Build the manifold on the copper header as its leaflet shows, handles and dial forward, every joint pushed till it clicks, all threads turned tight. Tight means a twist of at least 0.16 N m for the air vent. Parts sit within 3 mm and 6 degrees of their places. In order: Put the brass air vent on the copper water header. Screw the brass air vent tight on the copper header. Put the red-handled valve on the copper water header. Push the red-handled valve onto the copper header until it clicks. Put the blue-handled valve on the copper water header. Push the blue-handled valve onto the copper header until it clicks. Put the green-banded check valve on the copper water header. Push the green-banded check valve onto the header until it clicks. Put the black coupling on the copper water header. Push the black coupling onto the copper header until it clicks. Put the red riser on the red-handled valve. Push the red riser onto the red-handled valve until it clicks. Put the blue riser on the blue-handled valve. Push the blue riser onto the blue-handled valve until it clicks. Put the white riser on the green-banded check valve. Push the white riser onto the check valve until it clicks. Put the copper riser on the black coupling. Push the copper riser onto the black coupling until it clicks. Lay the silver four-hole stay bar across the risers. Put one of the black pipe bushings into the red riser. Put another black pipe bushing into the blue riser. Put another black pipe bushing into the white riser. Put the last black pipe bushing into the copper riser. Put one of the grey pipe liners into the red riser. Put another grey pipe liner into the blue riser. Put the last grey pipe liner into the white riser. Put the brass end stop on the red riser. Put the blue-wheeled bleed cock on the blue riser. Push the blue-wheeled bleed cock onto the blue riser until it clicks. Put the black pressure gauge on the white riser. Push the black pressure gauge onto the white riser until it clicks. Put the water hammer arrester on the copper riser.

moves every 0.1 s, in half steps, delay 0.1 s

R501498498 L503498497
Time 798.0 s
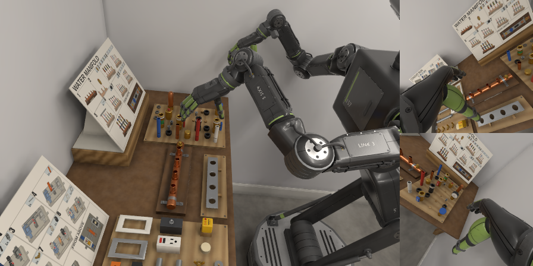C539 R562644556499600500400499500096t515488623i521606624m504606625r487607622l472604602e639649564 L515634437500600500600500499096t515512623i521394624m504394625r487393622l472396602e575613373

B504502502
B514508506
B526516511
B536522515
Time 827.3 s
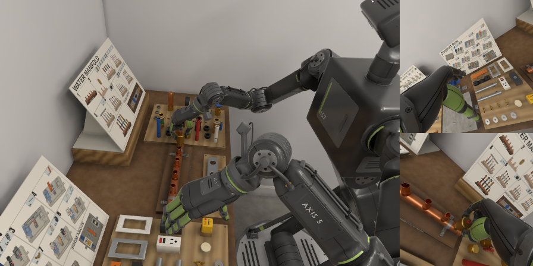C539 R498686472499600502400499500013t508528625i522567625m506545570r490542562l478541556e580666513 L512630341500600500600500508096t515512623i521394624m504394625r487393622l472396602e591615302

Rt509514496
Rt504500499i497501500
Rt503496500i498504500
R502498500t501496500i499504500
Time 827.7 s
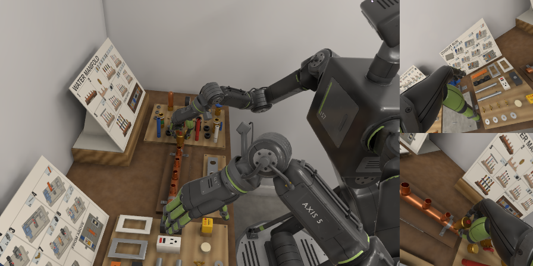C539 R498686472499600502400499500015t517527625i515569625m506545570r490542562l478541556e580666513 L512630341500600500600500508096t515512623i521394624m504394625r487393622l472396602e591615302

Rt495498500i505503500
Rt486501500i512499500
Rt482506500i517494500
Rt485508500i514492500
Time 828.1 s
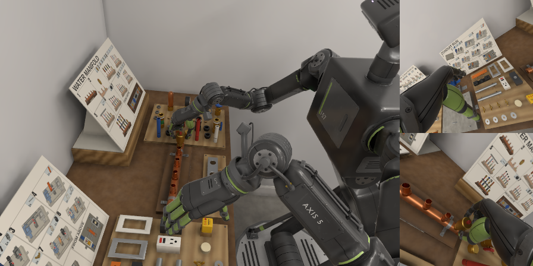C539 R498686471499600502400499500020t512523625i520573625m506545570r490542562l478541556e580666513 L512630341500600500600500508096t515512623i521394624m504394625r487393622l472396602e591615302

Rt495510499i506491499
Rt504512499i497489498
Rt510513499i493487497
Rt511508500i493491498
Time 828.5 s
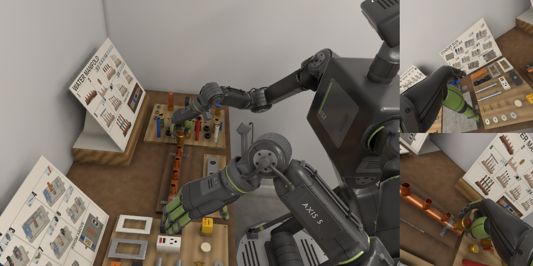C539 R498686472499600502400499500005t499533624i532562625m506545570r490542562l478541556e580667513 L512630341500600500600500508096t515512623i521394624m504394625r487393622l472396602e591615302

Rt511508499
Rt512508499i494492497
Rt512508498i493492496
Rt512509497i492492496
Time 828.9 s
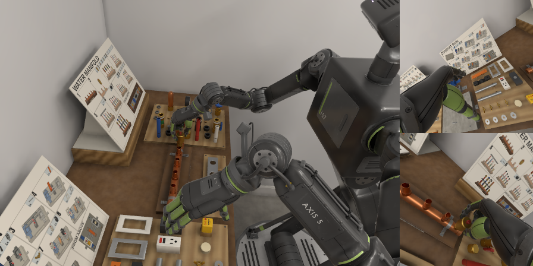C539 R498686472499600502400499500007t503532625i529563625m506545570r490542562l478541556e580666513 L512630341500600500600500508096t515512623i521394624m504394625r487393622l472396602e591615302

Rt513510496i492491496
Rt513512496i493490496
Rt512513496i494488497
Rt510514496
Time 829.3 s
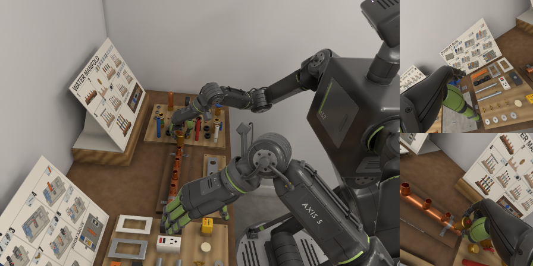C539 R498686472499600502400499500014t511528625i520568625m506545570r490542562l478541556e580667513 L512630341500600500600500508096t515512623i521394624m504394625r487393622l472396602e591615302

Rt505500500i497500500
Rt503497500i499503500
Rt502496500i499504500
Rt497497500i501503500
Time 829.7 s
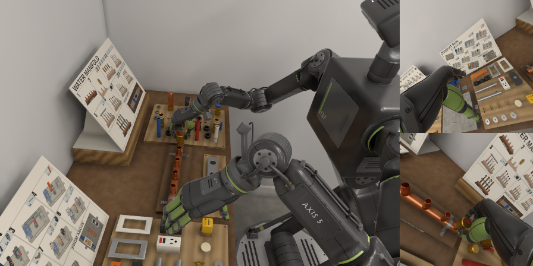C539 R498686472499600502400499500016t517526625i515570625m506545570r490542562l478541556e580666513 L512630341500600500600500508096t515512623i521394624m504394625r487393622l472396602e591615302

Rt489499500i509501500
Rt483504500i516496500
Rt483508500i516493500
Rt490509499i509492499
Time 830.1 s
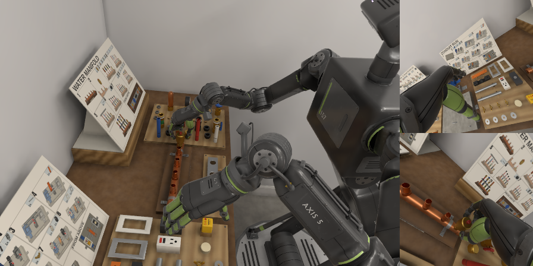C539 R498686471499600502400499500020t508524625i524572625m506545570r490542562l478541556e580666513 L512630341500600500600500508096t515512623i521394624m504394625r487393622l472396602e591615302

Rt500511499i500490498
Rt508513498i494488497
Rt510512498i493488497
Rt510506500i494491498
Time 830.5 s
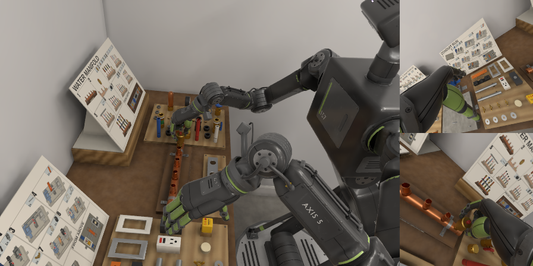C539 R498686471499600502400499500003t500535624i531562624m506545570r490542562l478541556e580666513 L512630341500600500600500508096t515512623i521394624m504394625r487393622l472396602e591615302

Rt511506500i494492498
Rt512506499i494492497
Rt513507498i493492497
Rt513508497i492491496
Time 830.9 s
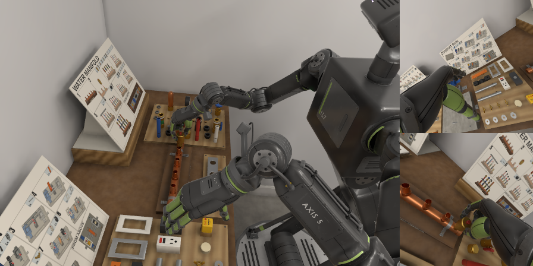C539 R498686472499600502400499500007t503533625i528564625m506545570r490542562l478541556e580666513 L512630341500600500600500508096t515512623i521394624m504394625r487393622l472396602e591615302

Rt513510496i491490496
Rt513512496i493489496
Rt511513496i496488497
hold
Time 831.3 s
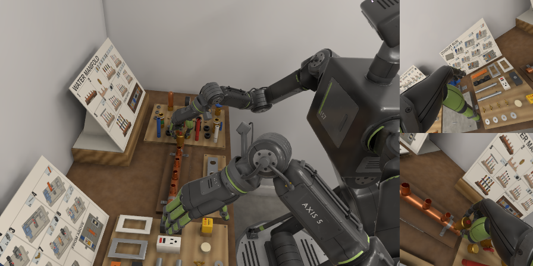C539 R498686472499600502400499500014t512528625i518568625m506545570r490542562l478541556e580666513 L512630341500600500600500508096t515512623i521394624m504394625r487393622l472396602e591615302

Rt504499500i498502500
Rt502496500i498504500
Rt500496500i499504500
Rt493497500i506502500
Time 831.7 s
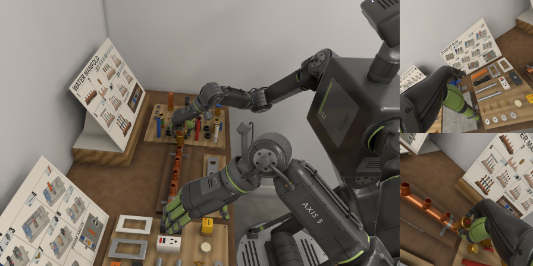C539 R498686472499600502400499500017t518526625i515571625m506545570r490542562l478541556e580667513 L512630341500600500600500508096t515512623i521394624m504394625r487393622l472396602e591615302

Rt485502500i513498500
Rt482506500i517494500
Rt487509500i512492500
Rt497510499i504491499
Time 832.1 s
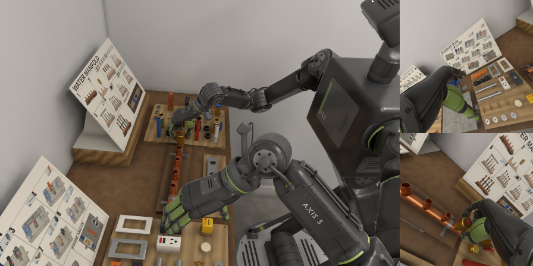C539 R498686471499600502400499500017t504525625i528570625m506545570r490542562l478541556e580667513 L512630341500600500600500508096t515512623i521394624m504394625r487393622l472396602e591615302

Rt506512499i496489498
Rt510513498i493487496
Rt511508499i494491497
hold
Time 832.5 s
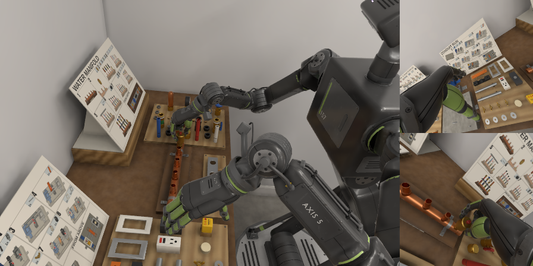C539 R498686472499600502400499500004t500534624i531562625m506545570r490542562l478541556e580667513 L512630341500600500600500508096t515512623i521394624m504394625r487393622l472396602e591615302

Rt512507499i494492497
Rt512508498i492492497
Rt513509497i491492496
Rt514510497i492491497
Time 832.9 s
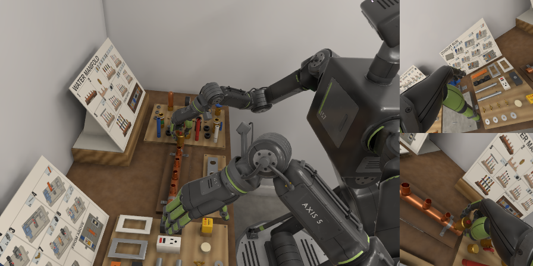C539 R498686472499600502400499500009t504531625i527565625m506545570r490542562l478541556e580667513 L512630341500600500600500508096t515512623i521394624m504394625r487393622l472396602e591615302

Rt513512496i493489496
Rt512513496i495488497
R502498500
Rt504500500i498501500
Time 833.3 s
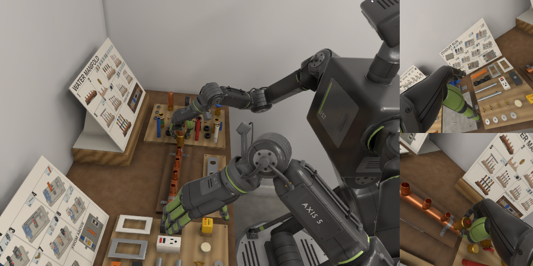C539 R498686472499600502400499500015t514527625i517568625m506545570r490542562l478541556e580667513 L512630341500600500600500508096t515512623i521394624m504394625r487393622l472396602e591615302

Rt503497500i499504500
Rt502496500i499504500
Rt497497500i503503500
Rt488500500i510500500
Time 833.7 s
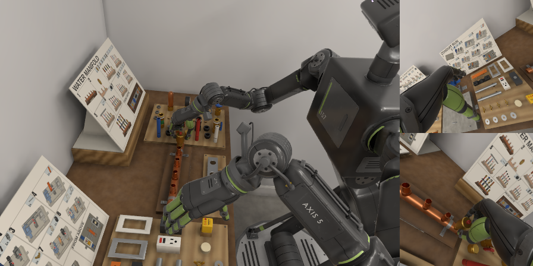C539 R498686471499600502400499500019t518524625i515572625m506545570r490542562l478541556e580667513 L512630341500600500600500508096t515512623i521394624m504394625r487393622l472396602e591615302

Rt482505500i516495500
Rt483508500i515492500
Rt492509499i507491499
Rt503512499i499490498
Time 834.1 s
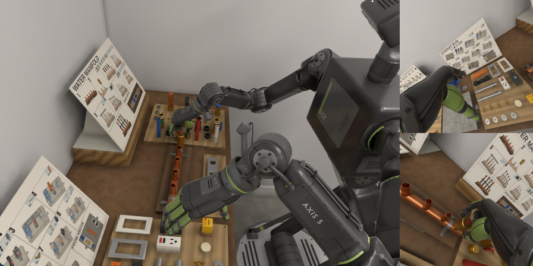C539 R498686471499600502400499500015t500527625i531568625m506545570r490542562l478541556e580667513 L512630341500600500600500508096t515512623i521394624m504394625r487393622l472396602e591615302

Rt509513498i493488497
Rt512509500
hold
Rt511508499i494492497
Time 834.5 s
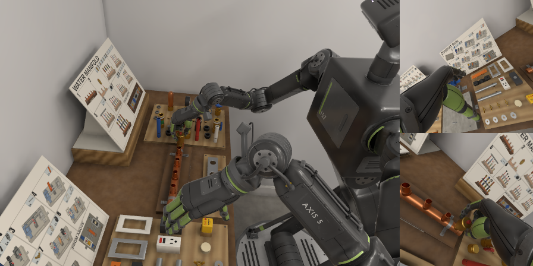C539 R498686471499600502400499500005t500533624i530562625m506545570r490542562l478541556e580667513 L512630341500600500600500508096t515512623i521394624m504394625r487393622l472396602e591615302

Rt512509498i493492497
Rt513509497i492492497
Rt513510497i492491497
Rt513512496i493490496
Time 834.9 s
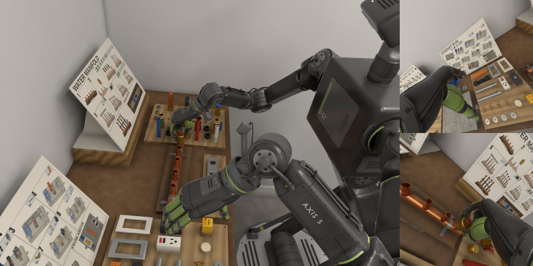C539 R498686471499600502400499500010t505530625i525565625m506545570r490542562l478541556e580666513 L512630341500600500600500508096t515512623i521394624m504394625r487393622l472396602e591615302

Rt512513496i494489496
Rt510514496i496488497
Rt506501499i497501500
Rt504498499i499503500
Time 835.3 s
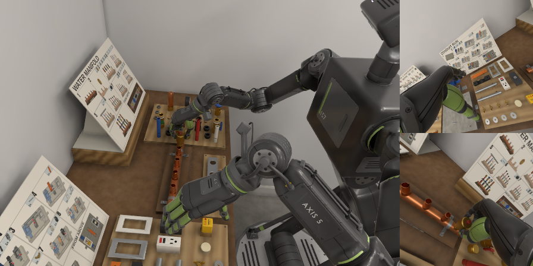C539 R498686472499600502400499500014t515527625i516568625m506545570r490542562l478541556e580667513 L512630341500600500600500508096t515512623i521394624m504394625r487393622l472396602e591615302

Rt502496500i499505500
Rt499497500i501503500
Rt491499500i507501500
Rt484503500i515497500
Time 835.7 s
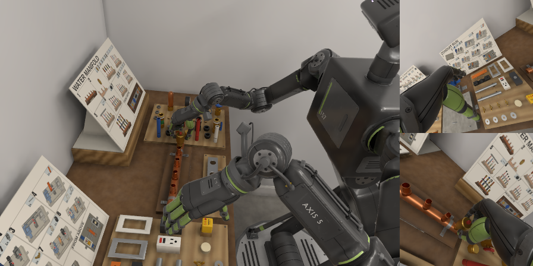C539 R498686471499600502400499500020t518524624i515573625m506545570r490542562l478541556e580667513 L512630341500600500600500508096t515512623i521394624m504394625r487393622l472396602e591615302

Rt482507500i517493500
Rt489509500i511492500
Rt498510500i501490499
Rt507512499i495488497
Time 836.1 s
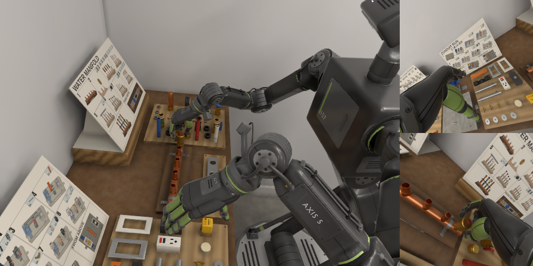C539 R498686471499600502400499500014t500527625i532568625m506545570r490542562l478541556e580667513 L512630341500600500600500508096t515512623i521394624m504394625r487393622l472396602e591615302

Rt510513498i493488496
Rt511509499i494491497
Rt511508499i494492497
Rt512508498i493492497
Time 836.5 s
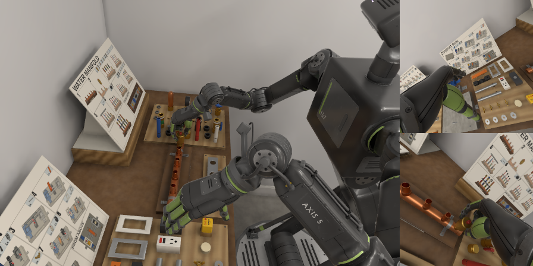C539 R498686471499600502400499500005t501533624i531562625m506545570r490542562l478541556e580667513 L512630341500600500600500508096t515512623i521394624m504394625r487393622l472396602e591615302

Rt513509498i493492497
R502498502t514509497i492492497
Rt514511497i492491497
Rt513512496i492489496
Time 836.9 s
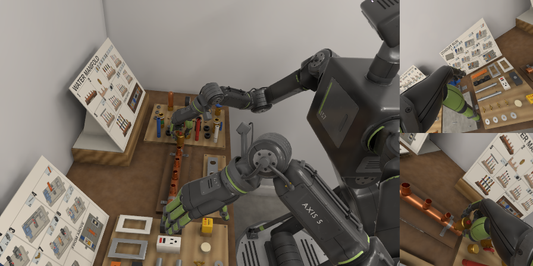C539 R498686471499600502400499500011t506529625i525566625m506545570r490542562l478541556e580667513 L512630341500600500600500508096t515512623i521394624m504394625r487393622l472396602e591615302

Rt511514496
Ri498487497
Rt503500499i498501500
Rt502497499i499504500
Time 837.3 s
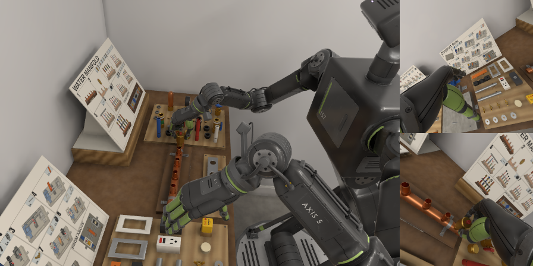C539 R498686472499600502400499500015t517527625i515568625m506545570r490542562l478541556e580667513 L512630341500600500600500508096t515512623i521394624m504394625r487393622l472396602e591615302

R502498500t501496500i499504500
Rt495497500i505503500
Rt486501500i512499500
Rt482506500i517495500
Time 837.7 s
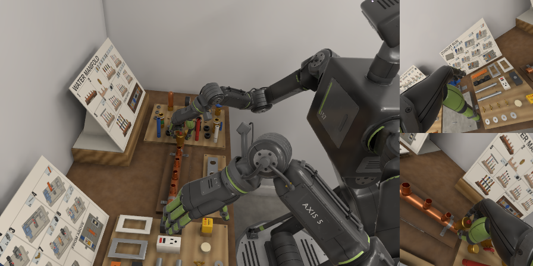C539 R498686471499600502400499500020t517523624i516573625m506545570r490542562l478541556e580667513 L512630341500600500600500508096t515512623i521394624m504394625r487393622l472396602e591615302

Rt485508500i514492500
Rt494509500i505491499
Rt504512499i497489498
Rt510513499i493487497
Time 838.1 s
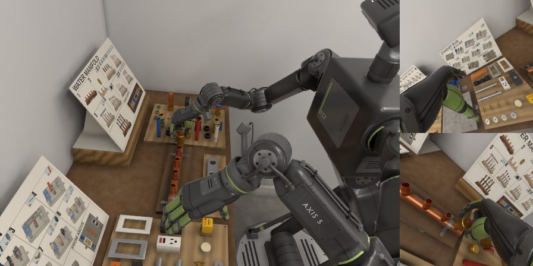C539 R498686471499600502400499500009t498530625i533565625m506545570r490542562l478541556e580667513 L512630341500600500600500508096t515512623i521394624m504394625r487393622l472396602e591615302

Rt511509500i494491498
Rt511508499i494492497
Rt511508499i493492497
Rt512508498i493492497
